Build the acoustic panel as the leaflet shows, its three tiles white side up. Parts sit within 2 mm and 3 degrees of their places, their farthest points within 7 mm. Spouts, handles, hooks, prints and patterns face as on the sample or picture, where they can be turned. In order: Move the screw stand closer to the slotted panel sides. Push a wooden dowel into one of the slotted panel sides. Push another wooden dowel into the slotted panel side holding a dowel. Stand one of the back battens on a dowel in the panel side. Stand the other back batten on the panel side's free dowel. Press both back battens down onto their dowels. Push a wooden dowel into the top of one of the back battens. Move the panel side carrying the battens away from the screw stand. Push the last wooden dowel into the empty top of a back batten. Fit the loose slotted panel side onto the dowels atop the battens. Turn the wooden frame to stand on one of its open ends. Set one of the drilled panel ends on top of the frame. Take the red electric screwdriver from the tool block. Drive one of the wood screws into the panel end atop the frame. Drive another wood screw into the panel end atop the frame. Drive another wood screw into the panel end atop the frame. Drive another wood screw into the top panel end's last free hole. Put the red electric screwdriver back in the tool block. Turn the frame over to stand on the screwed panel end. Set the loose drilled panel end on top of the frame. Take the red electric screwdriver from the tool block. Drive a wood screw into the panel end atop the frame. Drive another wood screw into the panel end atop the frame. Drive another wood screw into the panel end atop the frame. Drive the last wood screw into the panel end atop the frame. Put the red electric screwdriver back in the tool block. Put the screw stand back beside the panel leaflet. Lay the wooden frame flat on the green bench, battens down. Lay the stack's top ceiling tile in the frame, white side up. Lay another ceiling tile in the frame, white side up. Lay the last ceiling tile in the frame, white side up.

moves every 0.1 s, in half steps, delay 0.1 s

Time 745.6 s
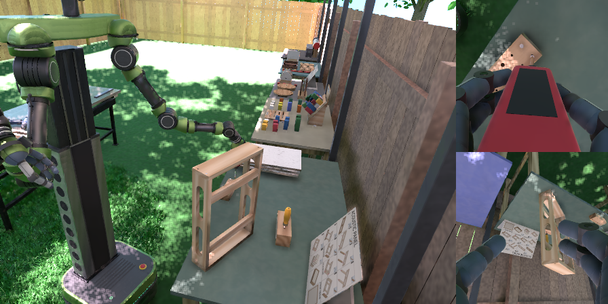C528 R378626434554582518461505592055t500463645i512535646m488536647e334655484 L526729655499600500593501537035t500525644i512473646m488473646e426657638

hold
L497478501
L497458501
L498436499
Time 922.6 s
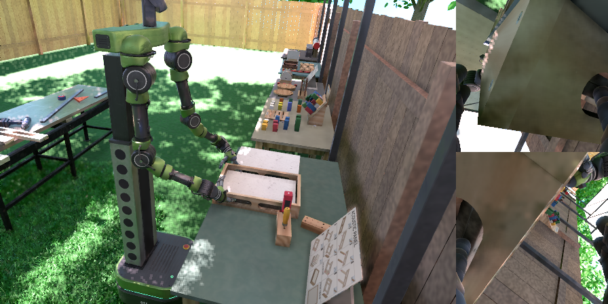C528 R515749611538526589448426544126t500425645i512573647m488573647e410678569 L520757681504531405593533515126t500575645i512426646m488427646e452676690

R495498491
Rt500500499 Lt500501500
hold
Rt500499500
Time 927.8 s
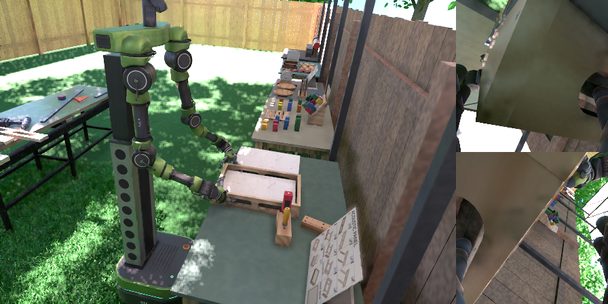C528 R515749612538526589448426543126t500424645i512573647m488573647e410678569 L520757681504531405593532514126t500576645i512426646m488427646e452676690

L496498490
Rt500502501 Lt500498501
hold
Lt500496501
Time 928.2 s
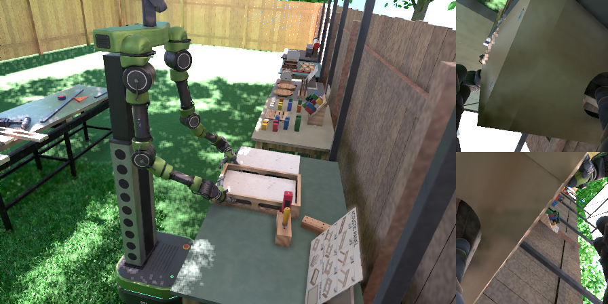C528 R515749612538526589449426544126t500424645i512573647m488573647e410678569 L520757680505532405593532515126t500577645i512426646m488427646e451676689

Rt500503502
Lt500496502
Lt500496502
R500498504t500504501 Lt500495502
Rt500504501 L499498493t500495502
hold
Lt500495502
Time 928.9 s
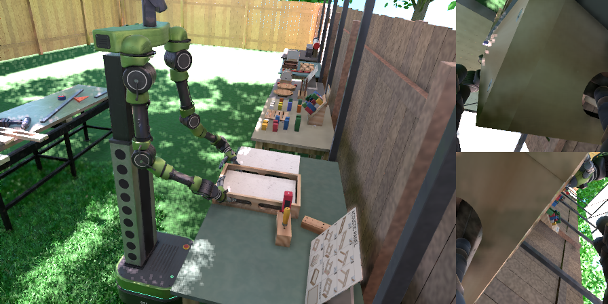C528 R515749612538527588449426544126t500424645i512573647m488573647e410678569 L520757680505532405593532516126t500576645i512426646m488427646e451676689

Rt500504502
Lt500495502
Rt500505502 Lt500495503
Lt500494503
hold
R500498504 L497500492
hold
R500498504
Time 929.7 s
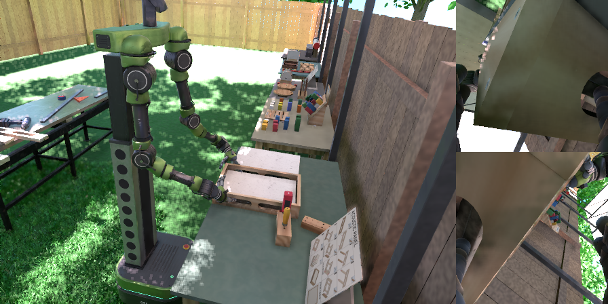C528 R515749612538527588449427544126t500424645i512573647m488573647e410678569 L520757680505532405593532516126t500575645i512426646m488427646e451676689

Rt500506503
Lt500493502
Rt500507503
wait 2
R498498504 L498498495
R497498501
R498496499 L501498498t500493503
R499496497t500506502 L501498498
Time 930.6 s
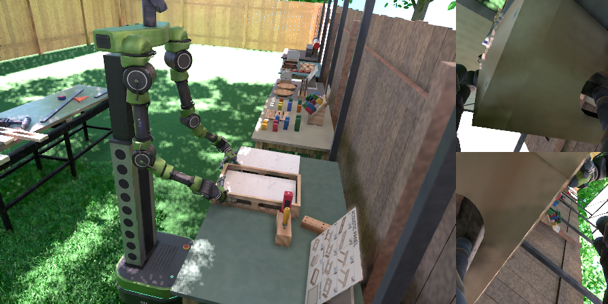C528 R515749611538527588449426544126t500425646i512573647m488573647e410678569 L520757680505532405593532516126t500574645i512426646m488427646e451676689

hold
Rt500506502 L499498497t500495502
Lt500497501
hold
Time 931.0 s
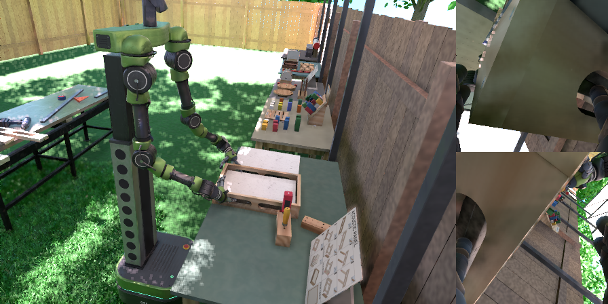C528 R515749611538526589449426544126t500426646i512573647m488573647e410678569 L521757681505532405593533515126t500572647i512426646m488427646e452676690

Lt500498501
R499498502 Lt500498501
Rt500504502 Lt500498501
Rt500504501 L498498495t500498501
L500498496
R502498501 L502498496t500498500
R501496498t500503501 L503498499
